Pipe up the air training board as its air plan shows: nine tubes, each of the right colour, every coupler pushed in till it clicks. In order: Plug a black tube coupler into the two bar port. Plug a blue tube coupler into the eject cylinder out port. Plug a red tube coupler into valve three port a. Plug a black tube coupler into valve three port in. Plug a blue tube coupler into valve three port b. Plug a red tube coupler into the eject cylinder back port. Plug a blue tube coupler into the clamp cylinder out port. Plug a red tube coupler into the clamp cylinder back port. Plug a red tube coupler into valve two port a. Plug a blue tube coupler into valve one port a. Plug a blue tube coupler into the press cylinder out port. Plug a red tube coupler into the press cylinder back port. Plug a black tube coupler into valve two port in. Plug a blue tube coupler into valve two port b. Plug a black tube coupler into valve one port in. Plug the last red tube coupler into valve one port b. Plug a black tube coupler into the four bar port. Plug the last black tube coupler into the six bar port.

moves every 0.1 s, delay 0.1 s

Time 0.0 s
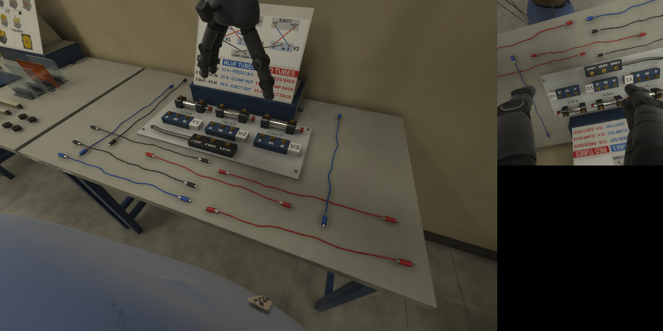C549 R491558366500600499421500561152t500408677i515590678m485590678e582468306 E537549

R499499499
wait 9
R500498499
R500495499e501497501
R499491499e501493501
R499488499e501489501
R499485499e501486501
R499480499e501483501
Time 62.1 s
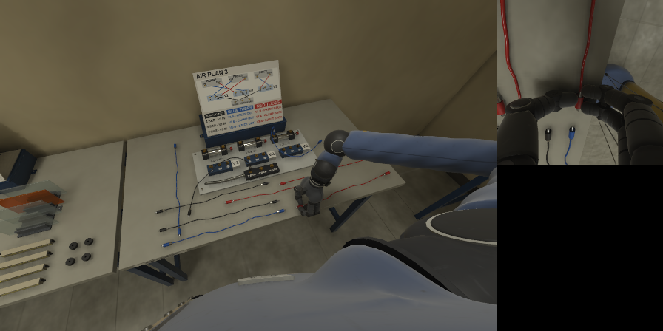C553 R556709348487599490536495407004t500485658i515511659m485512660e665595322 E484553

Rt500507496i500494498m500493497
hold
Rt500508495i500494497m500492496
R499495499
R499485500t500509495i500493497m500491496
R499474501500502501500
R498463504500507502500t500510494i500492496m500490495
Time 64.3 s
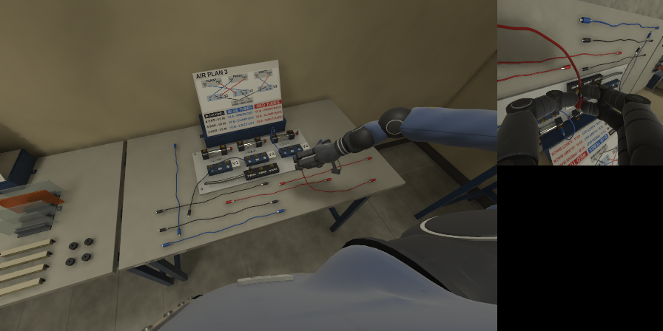C553 R551670377438577516422441481003t500486659i515510660m485512661e683559302 E484553

R497498518482527519500
R497498519481526519500
R497499520481525520500
R496500520480524520500
R496500520479522521500
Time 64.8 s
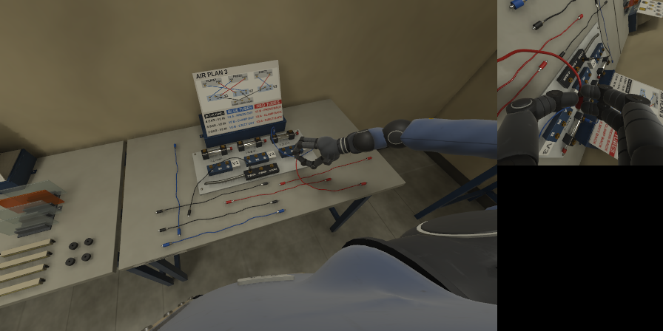C553 R549669388424560525452422541003t500486659i515510660m485512661e683560301 E484553

R496501520478521522500
R496501521477520522500
R496502522477518522500
R496503524477517523500
R494504527476516524500e491530509
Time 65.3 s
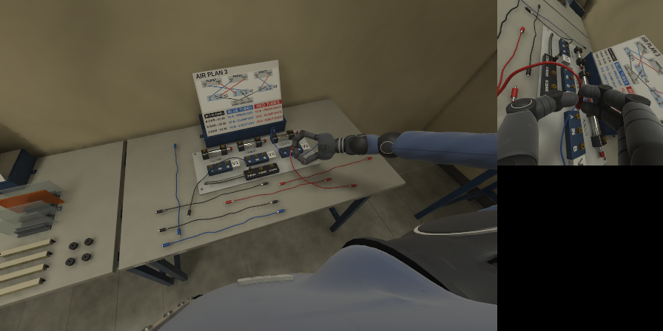C553 R547670401415540533504442581003t500486659i515510660m485512661e681569303 E484553

R494506529476513523500
R493508532477511522500
R493515532480509519500
R494520529485507515500
R495524520492504508500
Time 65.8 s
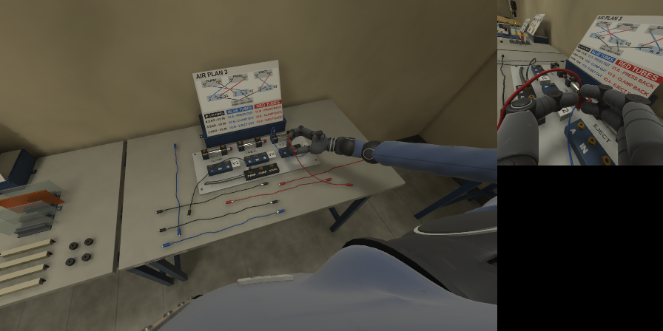C553 R544676418410520538536489592003t500486659i515510660m485512661e674589308 E484553

R497525511497502503500
R498520504
R499514500
R499506499
hold
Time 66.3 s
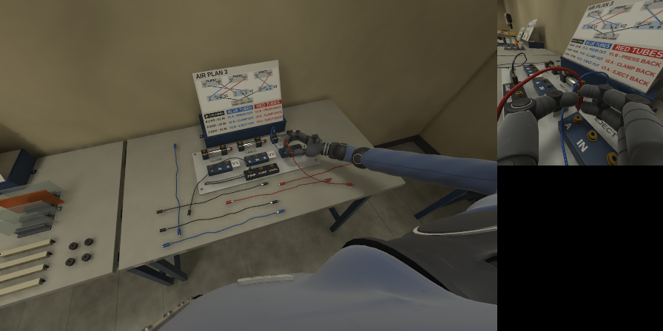C553 R543687423410517539539496592003t500486659i515510660m485512661e668602310 E484553

hold
hold
R499500499
R499502499
R499504499499500500500
R498504500
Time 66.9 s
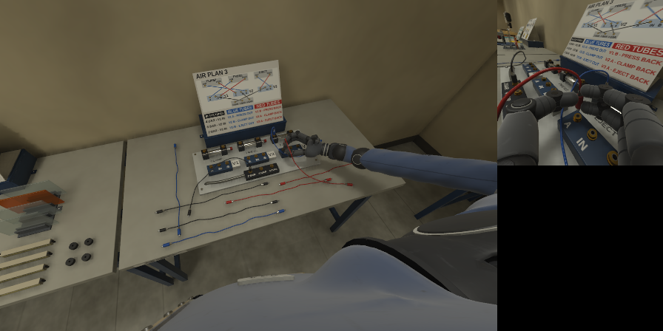C553 R543688423410518539539495592003t500486659i515510660m485512661e668603311 E484553

R498503500
R498503499
R499504499500501499500
R499504499
R499503499500500500500
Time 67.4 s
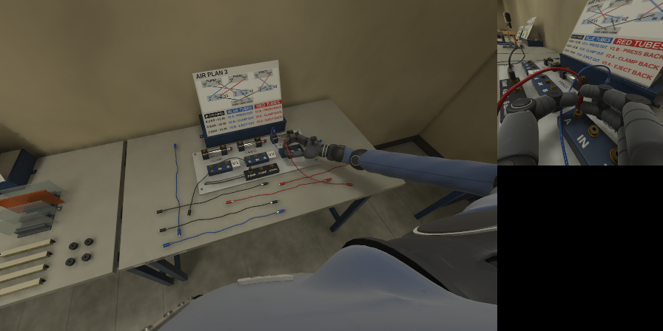C553 R542691424410519540540496592003t500486659i515510660m485512661e667605311 E484553

R499504499
R500504499
R500505498
R500506498
R500507498
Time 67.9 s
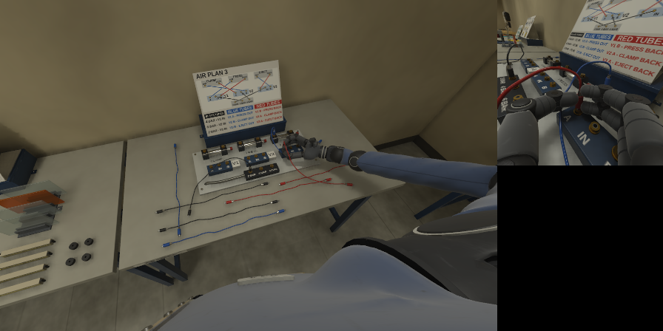C553 R542693424410518540540496592003t500486659i515510660m485512661e666607311 E484553

R500508498e497504503
R500508498
R499499499500500500500
hold
R500499499
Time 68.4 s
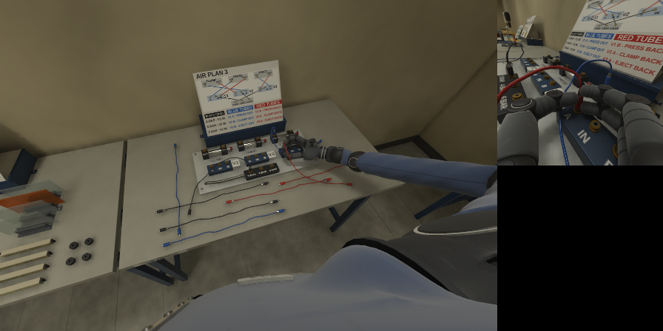C553 R542694425410518540540496592003t500486659i515510660m485512661e665607313 E484553

hold
hold
hold
R500499498500500499500t500515491i500489494m500486493
Rt500511493i500493496m500490494
Rt500501497i500503498m500500497
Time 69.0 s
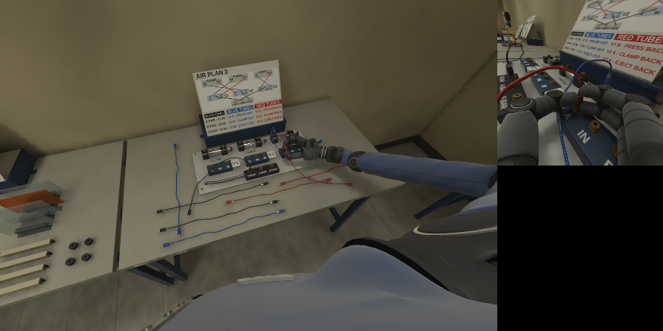C553 R542694424410518540540496592003t500486659i515510660m485512661e665607312 E484553

Rt500492501i500511500m500509499
Rt500490500i500513501m500511499
Rt500490500i500511501m500510500
Rt500496499i500505500m500505500
Ri500501500m500501500
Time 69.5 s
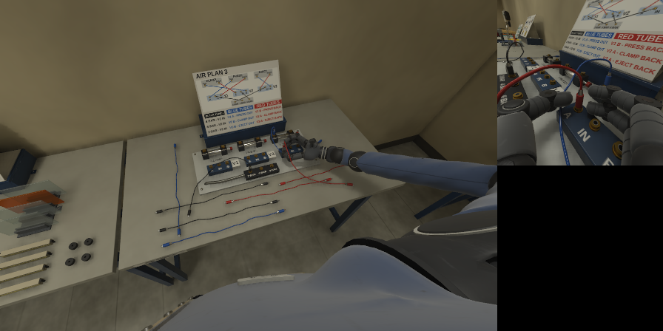C553 R542694424410518540540496592024t500476659i515522660m485522660e666606312 E484553

hold
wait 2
R508497495
R518495490
R530490485500500500500
R538486482
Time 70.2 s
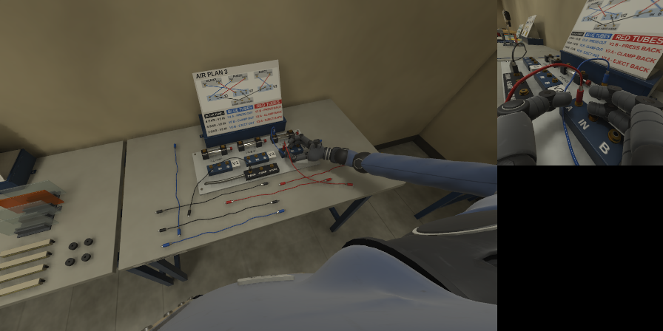C553 R548693421410519540540496592025t500476658i515523660m485523660e668604310 E484553

R546483479
R549479476
R531466478500499499500
R504454481499499498500
R474458480497499492500
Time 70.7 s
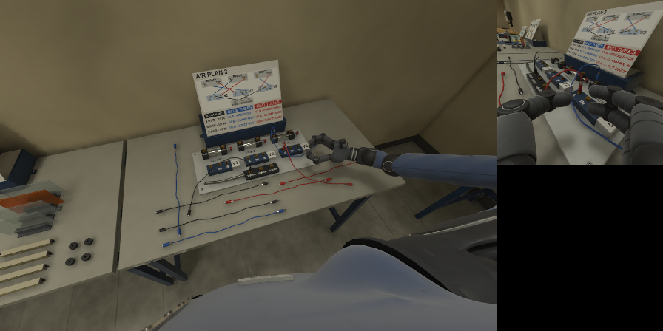C553 R568680410411521540540496592025t500476658i515523660m485523660e678583301 E484553

R453471475496497485500
R445482472500493477500
R447489473506488471500
R453492476511483468500
R461495479512479469500
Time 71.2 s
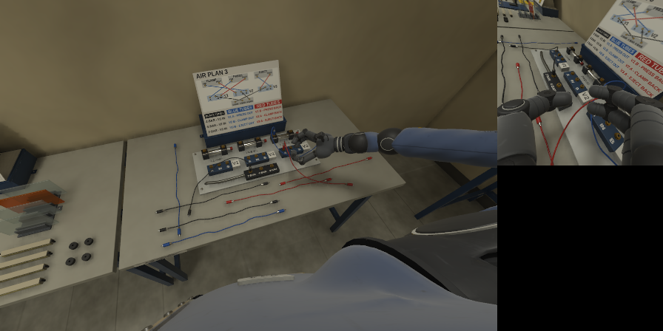C553 R544669397420552531524480595025t500476658i515523660m485523660e682568302 E484553

R465495482513476471500e481527530
R467496485512474473500e475531538
R468496486512472474500
R469497486511471475500
R470497487510469477500
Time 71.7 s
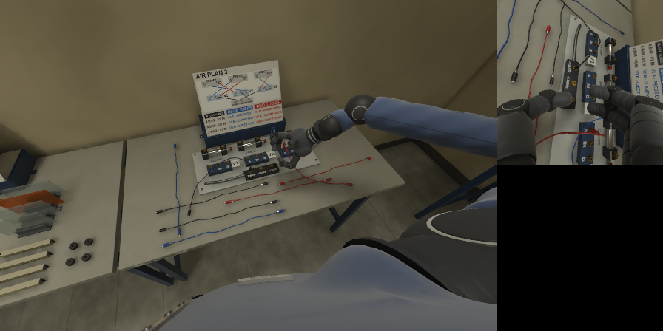C553 R527668388443581516465458584024t500476658i515523660m485523660e671583318 E484553

R471497487508468479500
R472498488507467481500
R472499488506466482500e445513554
R476499489504471485500e451506546
R481499491502477489500e464499534
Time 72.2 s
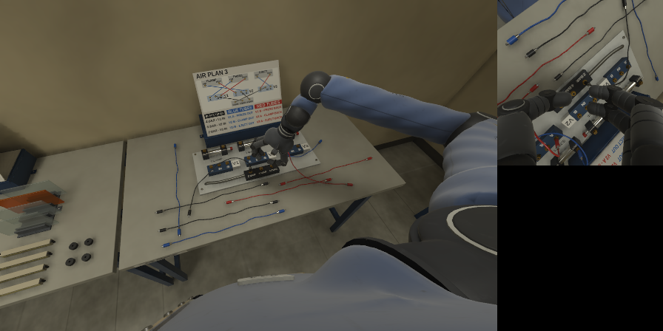C553 R513668381467594503413468538024t500476658i515523660m485522660e646596345 E484553

R484499492501480492500e471485530
R485499492501480492500e472474532
R484499492501477492500e471468533
R482499491501475493500e468469531
R480499491500472493500e464469531
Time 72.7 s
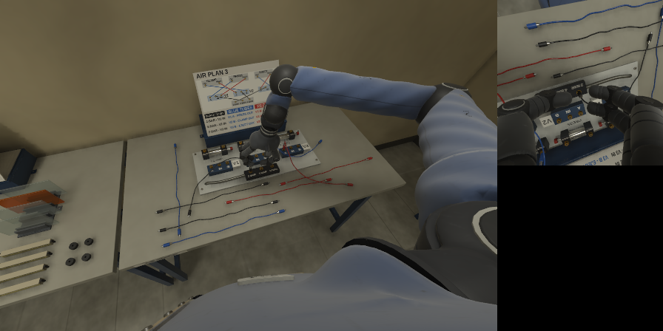C553 R505668377482598496402482497024t500476658i515523660m485522660e628587364 E484553

R478500489499468493500e458469531
R476499488499464493500e454470530
R475499488499463495500e452474526
R476500488498463496500e453478522
R477500488497464498500e455473519
